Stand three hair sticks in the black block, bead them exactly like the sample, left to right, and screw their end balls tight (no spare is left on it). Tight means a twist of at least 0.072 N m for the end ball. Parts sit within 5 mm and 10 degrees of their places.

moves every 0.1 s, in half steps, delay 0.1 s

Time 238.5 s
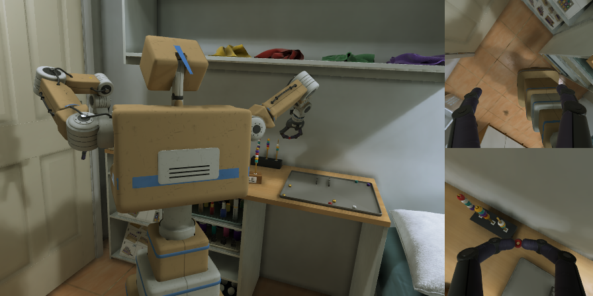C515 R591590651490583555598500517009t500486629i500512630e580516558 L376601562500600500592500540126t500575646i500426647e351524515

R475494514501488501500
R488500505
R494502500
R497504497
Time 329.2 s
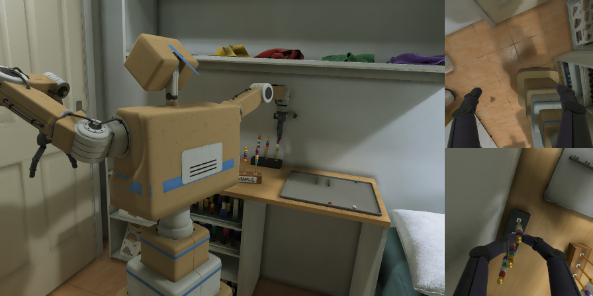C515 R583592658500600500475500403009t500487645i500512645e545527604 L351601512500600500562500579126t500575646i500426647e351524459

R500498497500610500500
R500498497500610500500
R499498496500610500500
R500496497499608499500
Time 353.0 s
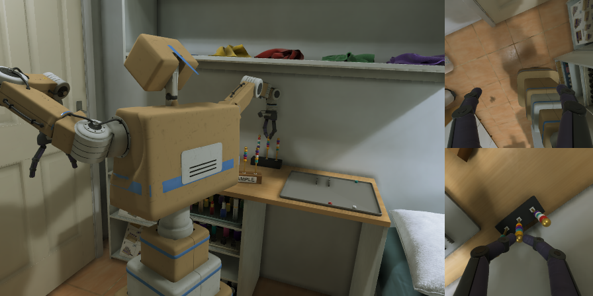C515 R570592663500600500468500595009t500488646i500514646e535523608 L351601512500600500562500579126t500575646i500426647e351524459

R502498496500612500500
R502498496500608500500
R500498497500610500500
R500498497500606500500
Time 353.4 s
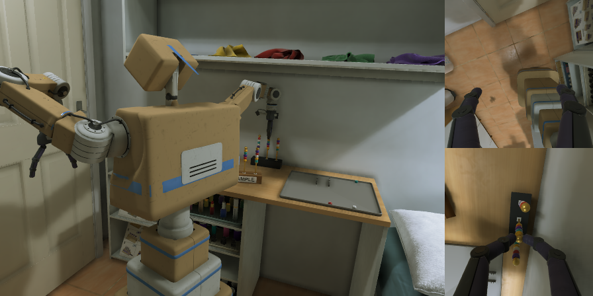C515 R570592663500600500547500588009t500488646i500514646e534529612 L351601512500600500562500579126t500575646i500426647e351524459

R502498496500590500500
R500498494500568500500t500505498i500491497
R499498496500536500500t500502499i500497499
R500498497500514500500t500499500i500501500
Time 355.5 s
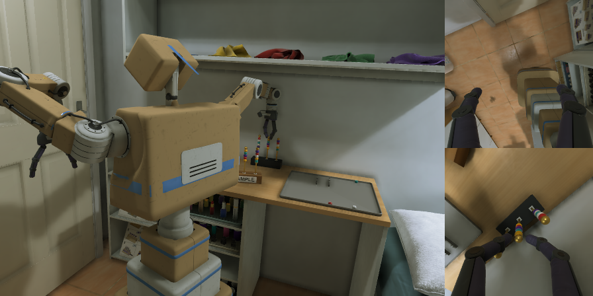C515 R570592663500600499441501581023t500480646i500519646e535522608 L351601512500600500562500579126t500575646i500426647e351524459

R500496497501390501500
R500496497501392501500
R499496496500390500500
R499496496501390499500
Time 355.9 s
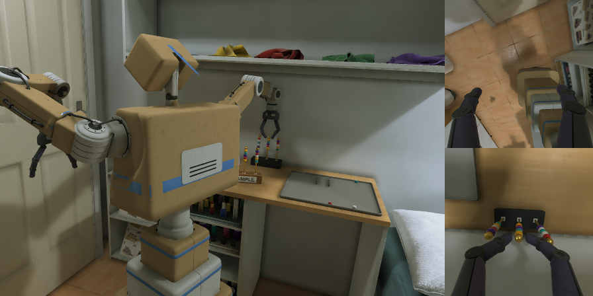C515 R570592663500600499401500514023t500480646i500519646e535520606 L351601512500600500562500579126t500575646i500426647e351524459

R500496497501388501500
R500496497501388501500
R502498496500390500500
R500496497500390500500
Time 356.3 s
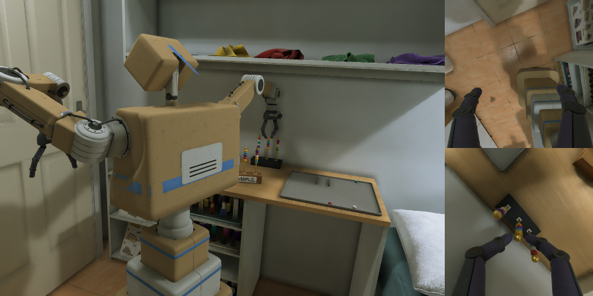C515 R570592663500600500422500438023t500480646i500519646e536520606 L351601512500600500562500579126t500575646i500426647e351524459

R500496497501390501500e512520505
R500496497501392501500
R500498494501396501500
R499498496500410500500
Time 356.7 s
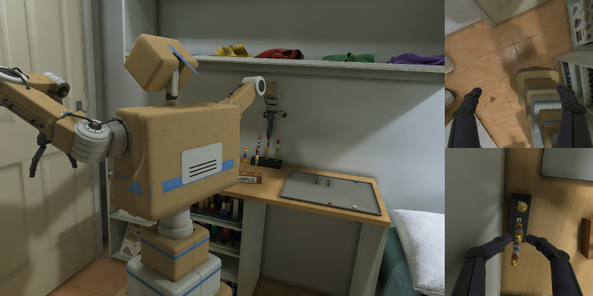C515 R570592663500600500489500401023t500480646i500519646e538523606 L351601512500600500562500579126t500575646i500426647e351524459

R499498496500432500500
R500496497500464500500
hold
R500496497501498501500
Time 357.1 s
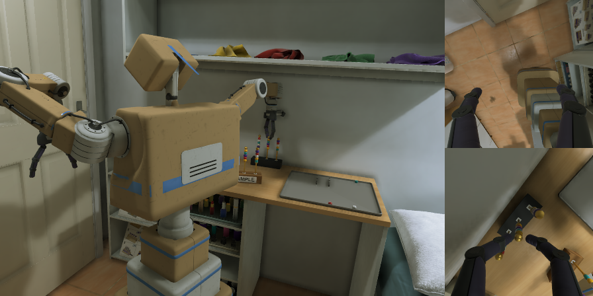C515 R570592663500600500531500405023t500480646i500519646e539525606 L351601512500600500562500579126t500575646i500426647e351524459

hold
hold
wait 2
Rt500504500i500496500
hold
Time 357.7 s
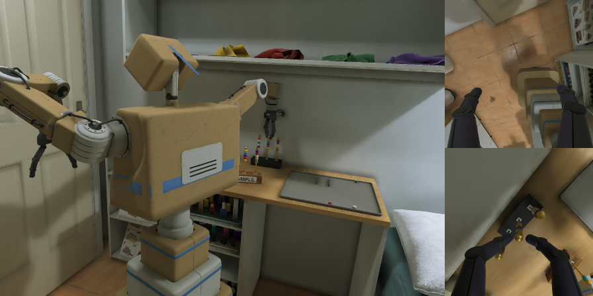C515 R570592663500600500531500405021t500481646i500519646e540525606 L351601512500600500562500579126t500575646i500426647e351524459

Rt500504500
Rt500504500i500496500
Rt500501500i500498500
Rt500505499i500493498
Rt500508497i500488496
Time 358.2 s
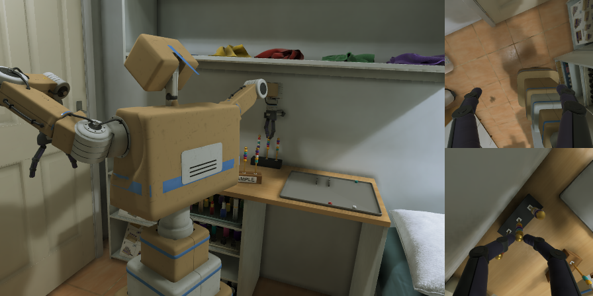C515 R570592663500600500531500405012t500486646i500514646e540525606 L351601512500600500562500579126t500575646i500426647e351524459

R500498497t500509496i500488495
R500498497500504500500t500509496i500487495
R500498497500526500500
R500496497500550500500t500508497
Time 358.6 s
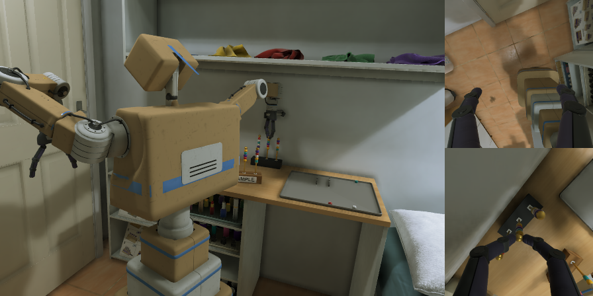C515 R570592663500600500524500403009t500487645i500513646e539525606 L351601512500600500562500579126t500575646i500426647e351524459

R499496496500578500500
R500498494500600500500
R500496497500608500500
R500496497500608500500
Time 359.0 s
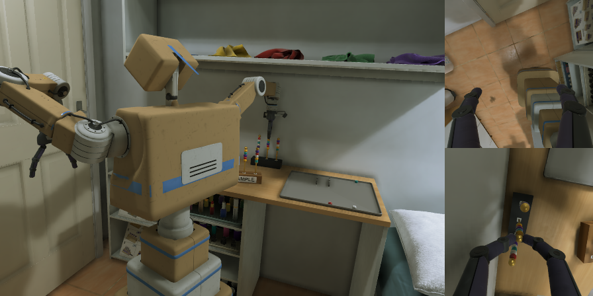C515 R570592663499600500458500409009t500487645i500513646e537522606 L351601512500600500562500579126t500575646i500426647e351524459

R500498497500608500500
R499498496499610499500
R499496496499610499500
R500496497500610500500
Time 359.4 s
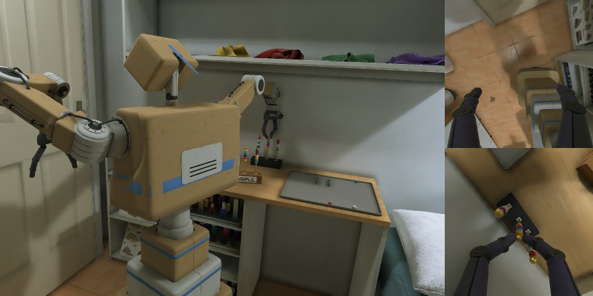C515 R570592663500600500406500466009t500487645i500513646e536520606 L351601512500600500562500579126t500575646i500426647e351524459

R500498497500610500500
R500498497500610500500
R499498496499612499500
R500498494499608499500e497508508
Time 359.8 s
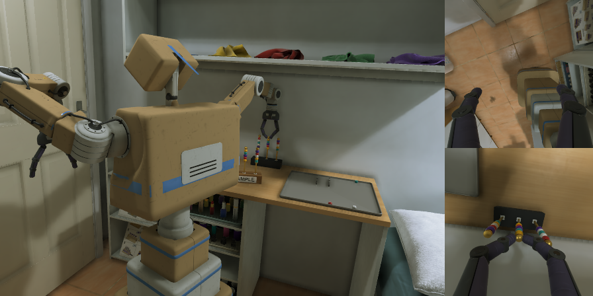C515 R570592663500600500410500544009t500487645i500513646e535521606 L351601512500600500562500579126t500575646i500426647e351524459

R502498496500610500500
R500498497500612500500
R500498497500610500500
R499498496500608500500
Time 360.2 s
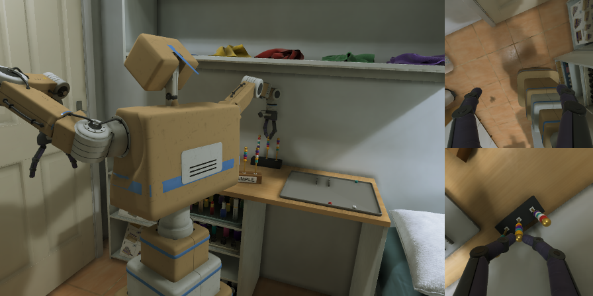C515 R570592663500600500470500595009t500487645i500513646e535524608 L351601512500600500562500579126t500575646i500426647e351524459

R499498496500610500500
R500498497500608500500
R500498497500608500500
R500498497500606500500e492526515
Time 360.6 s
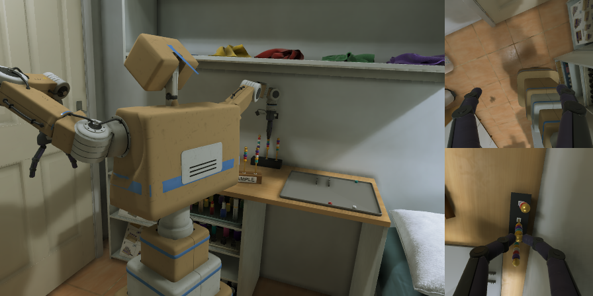C515 R570592663500600500547500588009t500487645i500513646e534529612 L351601512500600500562500579126t500575646i500426647e351524459

R499496496500588500500
R500498494500566500500t500506498i500491497
R502498496500538500500t500502499i500497499
Rt500499500i500501500
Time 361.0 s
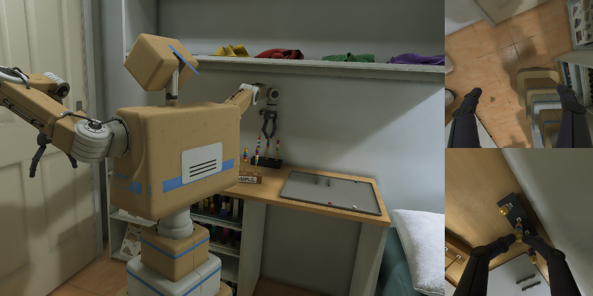C515 R570592663500600500584500554010t500487646i500513646e533532613 L351601512500600500562500579126t500575646i500426647e351524459

Rt500497500i500503500
Rt500496500i500504500
hold
R499496496t500498500
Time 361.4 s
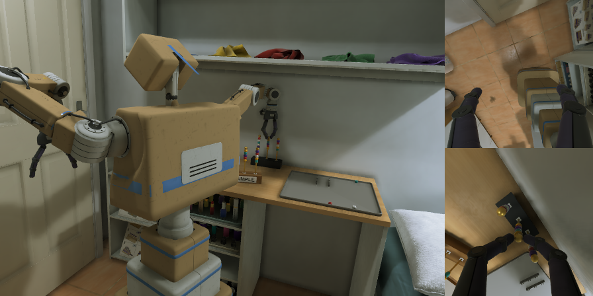C515 R570592663500600500584500554018t500482646i500517646e533533614 L351601512500600500562500579126t500575646i500426647e351524459

Rt500498500i500502500
R499496496500496500500
R499496496500476500500
R500496497500450500500t500499500i500501500
R500496497500422500500
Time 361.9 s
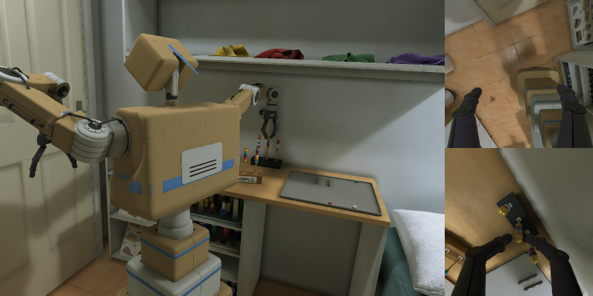C515 R570592663500600500578500563021t500481646i500519646e533531613 L351601512500600500562500579126t500575646i500426647e351524459

R500496494500400500500
R500496494501392501500
R500496497501390501500
R500496497501390499500
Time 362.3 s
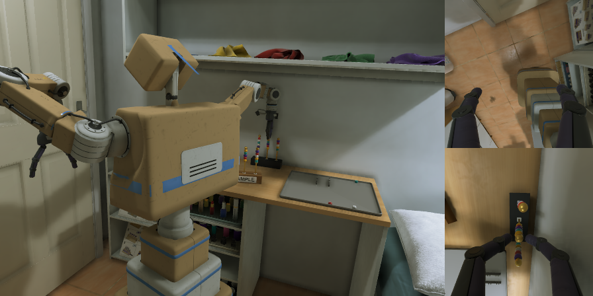C515 R570592663500600500518500598022t500480646i500519646e534526610 L351601512500600500562500579126t500575646i500426647e351524459

R500496497501388499500
R499496496500390500500
R499496496500390500500
R500496497500390500500
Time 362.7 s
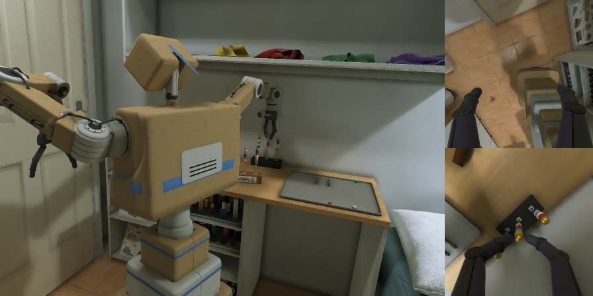C515 R570592663500600500441500581022t500480646i500519646e535522607 L351601512500600500562500579126t500575646i500426647e351524459

R502496496501390501500
R502496496501388501500
R500496497500390500500
R500498497501390499500
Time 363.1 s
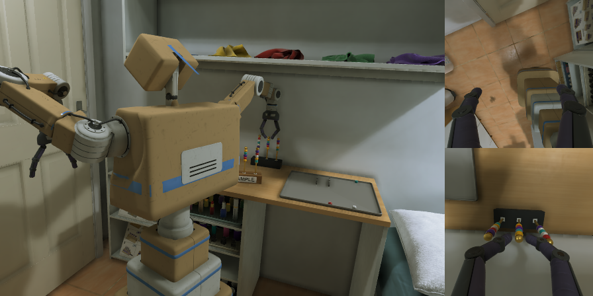C515 R570592663500600500401500514022t500480646i500519646e535520606 L351601512500600500562500579126t500575646i500426647e351524459

R500498497500390500500
R500496497501392501500
R500496497501390501500
R500496497501390501500
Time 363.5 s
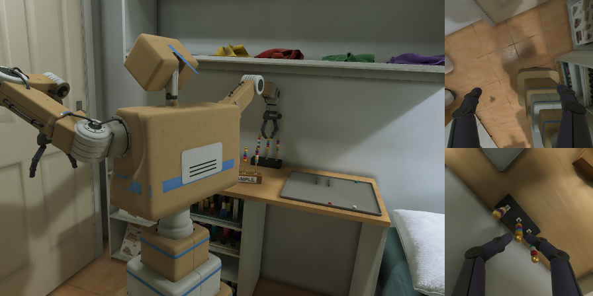C515 R570592663500600500421500438022t500480646i500519646e536520606 L351601512500600500562500579126t500575646i500426647e351524459

R500496497500390500500e510518505
R500496494500392500500
R500498494500392500500
R499498496501408501500
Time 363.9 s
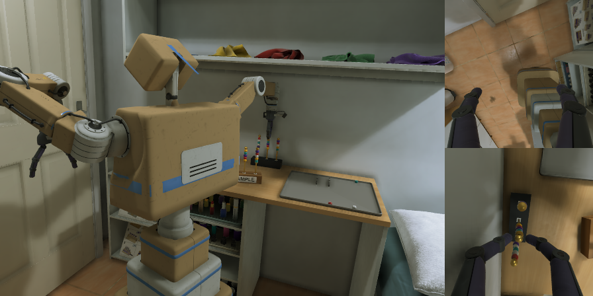C515 R570592663500600499489499401022t500480646i500519646e538523606 L351601512500600500562500579126t500575646i500426647e351524459

R500498497501432501500
R500496497501464501500
hold
hold
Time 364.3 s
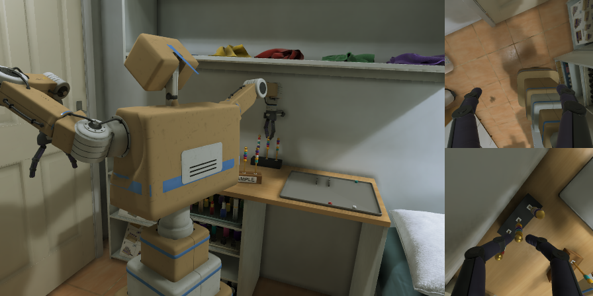C515 R570592663500600500531500405022t500480646i500519646e539525606 L351601512500600500562500579126t500575646i500426647e351524459

R500496497500500500500
R500494497t500504500i500496500
hold
Rt500504500
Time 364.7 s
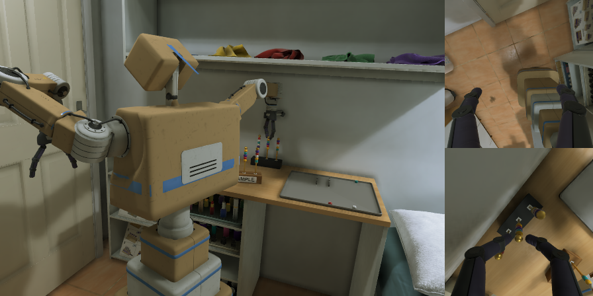C515 R570592663500600500531500405019t500482646i500518646e539525606 L351601512500600500562500579126t500575646i500426647e351524459

Rt500504500i500496500
Rt500502499i500497499
Rt500502500i500497500
Rt500502499i500497499
Rt500506498i500492497
R500496497501504499500t500509497i500487495
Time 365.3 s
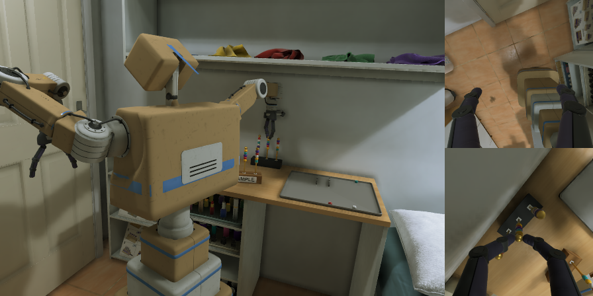C515 R570592663500600500531500405011t500486645i500514646e539525606 L351601512500600500562500579126t500575646i500426647e351524459

R500496497501524499500t500508497i500488495
R500496497500550500500t500508497i500488495
R500496497500580500500
R502496496500598500500
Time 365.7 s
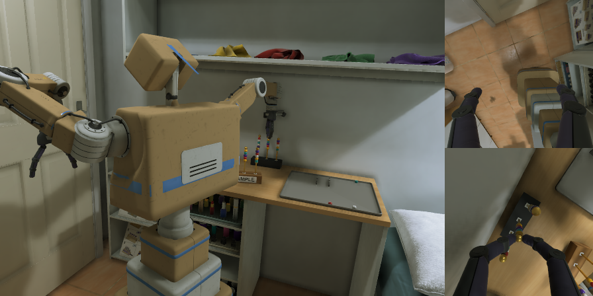C515 R570592663500600500498500400009t500487645i500513646e538523606 L351601512500600500562500579126t500575646i500426647e351524459

R499496496500610500500
R499498496500610500500
R500496497501612499500
R502496496501612499500
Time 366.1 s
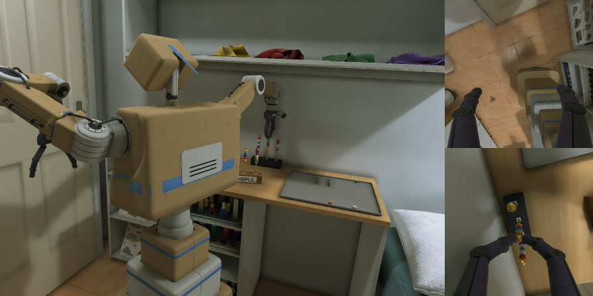C515 R570592663500600500427500432009t500487645i500513646e536520606 L351601512500600500562500579126t500575646i500426647e351524459

R500496497500608500500
R500496497500610500500
R500498497499610499500
R502496496499610499500
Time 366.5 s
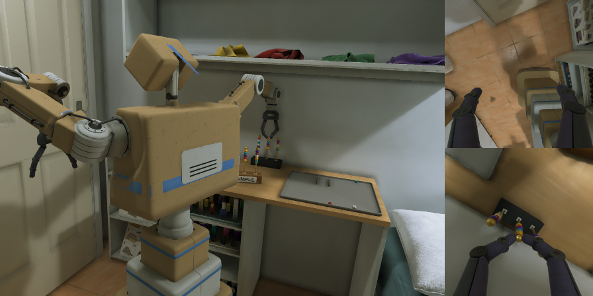C515 R570592663500600500400500506009t500487645i500513646e535520606 L351601512500600500562500579126t500575646i500426647e351524459

R502498496500608500500
R500498497500608500500
R500496497500608500500e497512508
R500498497500610500500
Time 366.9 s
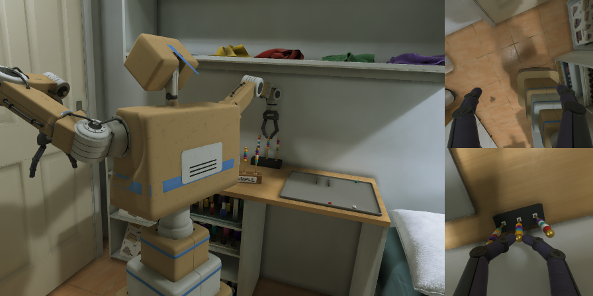C515 R570592663500600500434500575009t500487645i500513646e535522607 L351601512500600500562500579126t500575646i500426647e351524459

R500498494500610500500
R500498494500610500500
R502498496500610500500
R500496497500612500500
